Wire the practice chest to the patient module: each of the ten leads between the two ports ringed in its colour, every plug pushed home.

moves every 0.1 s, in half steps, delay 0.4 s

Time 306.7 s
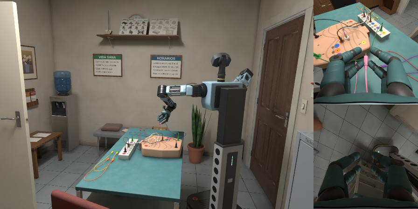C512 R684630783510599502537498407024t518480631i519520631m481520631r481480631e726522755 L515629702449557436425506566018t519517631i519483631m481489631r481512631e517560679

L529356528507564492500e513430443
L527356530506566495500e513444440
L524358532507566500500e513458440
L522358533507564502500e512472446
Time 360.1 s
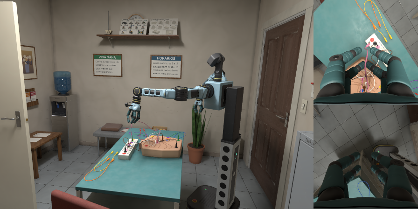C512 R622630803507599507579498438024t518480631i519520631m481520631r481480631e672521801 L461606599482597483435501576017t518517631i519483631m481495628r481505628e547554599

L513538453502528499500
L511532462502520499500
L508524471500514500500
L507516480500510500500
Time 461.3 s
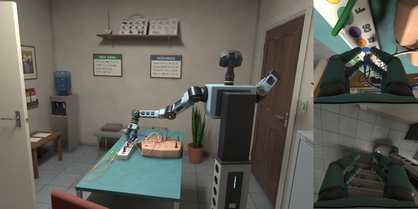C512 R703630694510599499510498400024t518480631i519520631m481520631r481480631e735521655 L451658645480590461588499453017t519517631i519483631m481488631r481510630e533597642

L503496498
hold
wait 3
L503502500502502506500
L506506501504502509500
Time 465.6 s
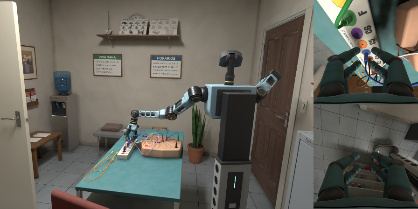C512 R703630693510599499510498400024t518480631i519520631m481520631r481480631e735521655 L450658645482596477588505454024t519520631i519480631m481481631r481518631e535598642

Lm500515497
Lm500511497r500489497
Lm500510497r500491497
Lm500515494r500485494
Lm500518491r500483492
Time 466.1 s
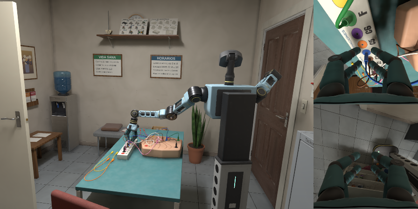C512 R703630694510599499510498400024t518480631i519520631m481520631r481480631e735521655 L450658645483596478588505454020t519518631i519482631m481486631r481513631e535598642

Lm500519490r500482491
Lr500481490
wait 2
L500506497
L499512498
L499518498
L500522500
L498526501m500508497r500493497
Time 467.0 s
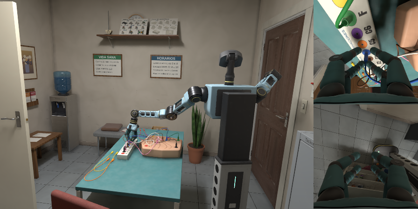C512 R703630694510599499510498400024t518480631i519520631m481520631r481480631e735521655 L450658645483596477588505454018t519517631i519483631m481492630r481508630e535598642

L498530501m500513494r500489495
L497526500m500518491r500486494
Lr500484493
Lr500485494
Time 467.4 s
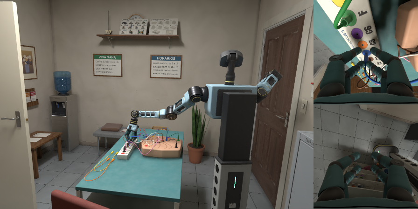C512 R703631693510600499510498400024t518480631i519520631m481520631r481480631e735521655 L450659645482596477588506454018t519517631i519483631m481491630r481507630e534598642

Lr500486495
hold
hold
L499528498
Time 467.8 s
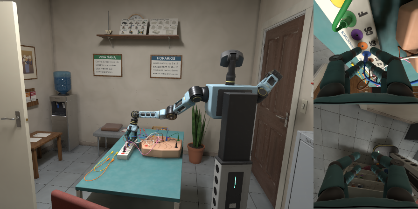C512 R704631693510600499510498400024t518480631i519520631m481520631r481480631e735521655 L450660645481595476588506454018t519517631i519483631m481490630r481507628e533598641

L500532497
L499530496
hold
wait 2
Le497512482
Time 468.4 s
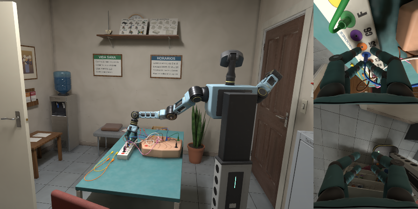C512 R704631693510600499510498400024t518480631i519520631m481520631r481480631e735521655 L450661645481595476588506454018t519517631i519483631m481490630r481507629e533598641

Le493524460
Le486532441
Le479528428
Le474520425
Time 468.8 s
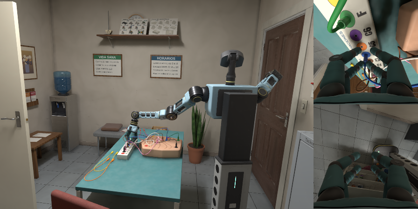C512 R704631693510600499510498400024t518480631i519520631m481520631r481480631e735521655 L451661645481595476588506454018t519517631i519483631m481490630r481507629e533598641

Le470510423
Le467502425
Le462492429
Le460482433
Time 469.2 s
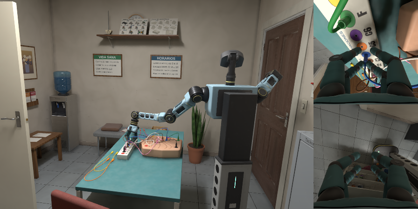C512 R704631693510600499510498400024t518480631i519520631m481520631r481480631e735521655 L450661645481595476589506454018t519517631i519483631m481490630r481507629e532602633

Le459472438
Le457462445
Le457456452
L499524498e457450462
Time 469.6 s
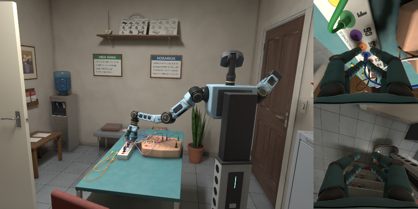C512 R704631693510600499510498400024t518480631i519520631m481520631r481480631e735521655 L450661645480595476588506454018t519517631i519483631m481490630r481507629e526603620

Le460444473
L498518497502500496500t500503500i500497500m500488501r500515502e467450480
L499506496502500499500m500486501r500518502e477466480
L502500496m500484502r500520503
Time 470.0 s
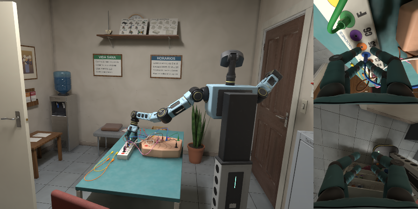C512 R704631693510600499510498400024t518480631i519520631m481520631r481480631e735521655 L451661645480595476588507454018t519517631i519483631m481490630r481507629e518597610

L500492497502500499500m500490501r500511502
L506482498m500499501r500501501
L511466504m500503500r500496500
L512444513m500504500
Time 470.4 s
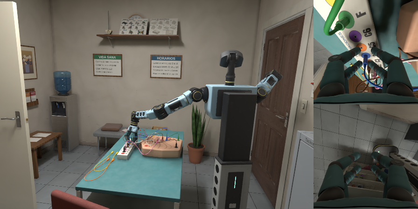C512 R703630694510599499510498400024t518480631i519520631m481520631r481480631e735522655 L450662645480595475588506453022t519519631i519481631m481482631r481518631e512588606

L512422519
L516398521504498499500
L522376519510494500500
L536362518514490499500
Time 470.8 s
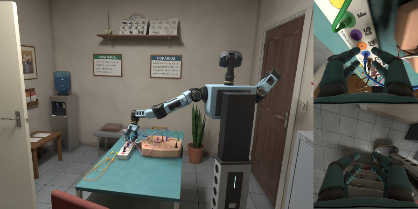C512 R703630693510599499510498400024t518480631i519520631m481520631r481480631e735521655 L451658646481595476588506453024t519520631i519480631m481478631r481522632e511586604

L552358519516488498500
L572368523516488498500
L594388532519486498500e506506481
L614418540520486497500e502496479
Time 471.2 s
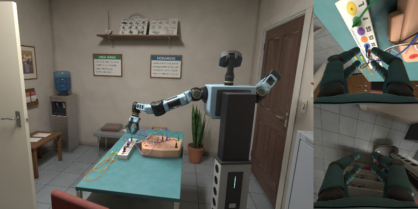C512 R703630694510599499510498400024t518480631i519520631m481520631r481480631e735521655 L453643650481596478589508455024t519520631i519480631m481480631r481521632e508580599

L629446546522484496500e498480477
L641470549522484493500e498486481
L647486550524482492500e502500493
L648492552526482491500e504512502
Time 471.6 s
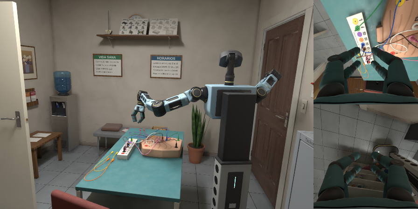C512 R703630693510599499510498400024t518480631i519520631m481520631r481480631e735521655 L467617656482598489592513463024t519520631i519480631m481480631r481521632e509579594

L647496553526482491500e501510512
L647496553527484490500e498504517
L647496553527484490500
L648494552527484490500
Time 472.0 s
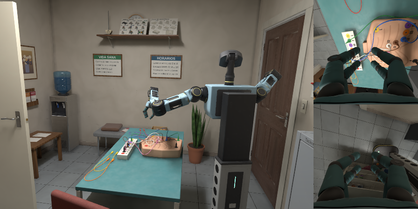C512 R703630693510599499510498400024t518480631i519520631m481520631r481480631e735521655 L488612664484599500595515473024t519520631i519480631m481480631r481521632e509577591

L648496552526484488500
L639496549523484488500e476434558
L617498540520486487500e485448561
L600498533517488490500e502504563
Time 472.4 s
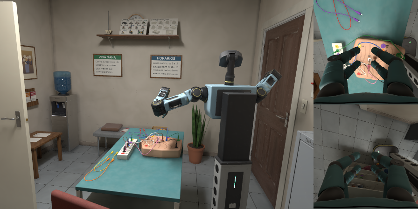C512 R703630694510599499510498400024t518480631i519520631m481520631r481480631e735521655 L517611675487598515598515487024t519520631i519480631m481480631r481521632e508578593

L600498533517490490500e524572572
L618498542517490490500
L633496548517490490500
L637496550518490491500
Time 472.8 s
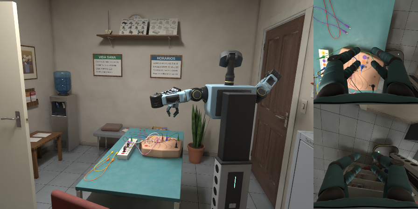C512 R703630694510599499510498400024t518480631i519520631m481520631r481480631e735521655 L540611683490596527599511498024t519520631i519480631m481480631r481521632e504568603

L629496546517492492500
L610496538512494493500
L592496529511496494500
L568498521
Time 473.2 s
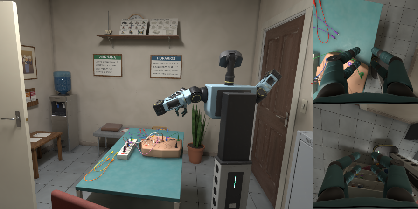C512 R703630693510599499510498400024t518480631i519520631m481520631r481480631e735521655 L561611691493593536600505505024t519520631i519480631m481480631r481521632e511584619

L548500514
L525500506
hold
hold
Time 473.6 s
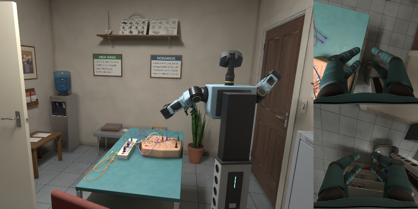C512 R703630694510599499510498400024t518480631i519520631m481520631r481480631e735521655 L580610698495590542600501510024t519520631i519480631m481480631r481521632e525595635

hold
hold
hold
L497500500
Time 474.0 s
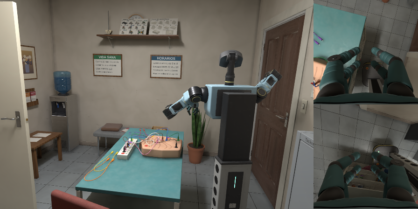C512 R703630694510599499510498400024t518480631i519520631m481520631r481480631e735521655 L585610700495590543600501510024t519520631i519480631m481480631r481521632e531596640

hold
L496500498
hold
L498500497
hold
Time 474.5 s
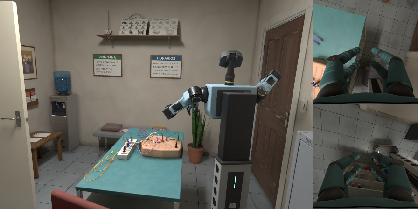C512 R703630694510599499510498400024t518480631i519520631m481520631r481480631e735521655 L585610700495590543600501510024t519520631i519480631m481480631r481521632e530596640

hold
B501499504
B503495511
B506490519
B509485528
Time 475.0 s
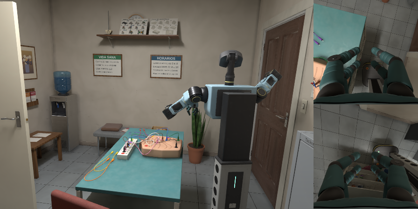C512 R703630694510599499510498400024t518480631i519520631m481520631r481480631e735521655 L584610700495590543600501510024t519520631i519480631m481480631r481521632e530596639

B511481537
B513477545
B516473552
B519470559
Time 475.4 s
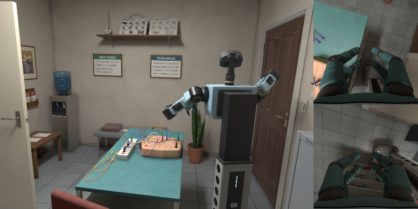C512 R701630697510599500513498401024t518480631i519520631m481520631r481480631e735521659 L582610700494590543599500513024t519520631i519480631m481480631r481521632e531596638

B521467565
B522464570
B523462574
B525461578
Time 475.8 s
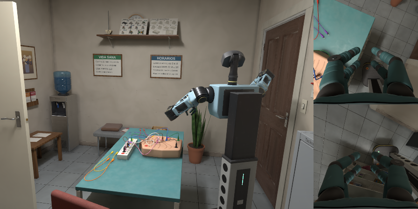C512 R697630712510599501525498403024t518480631i519520631m481520631r481480631e735522679 L578610699489590542597501525024t519520631i519480631m481480631r481521632e534596631

B526460581
B527458583
B527458584
B527458583
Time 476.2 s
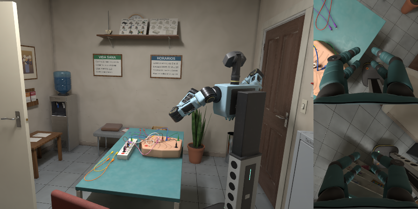C512 R683630737510599503547498412024t518480631i519520631m481520631r481480631e729522709 L570610697479590538588501547024t519520631i519480631m481480631r481521632e542596622

B527459582
B526460580
B525461577
B523463573
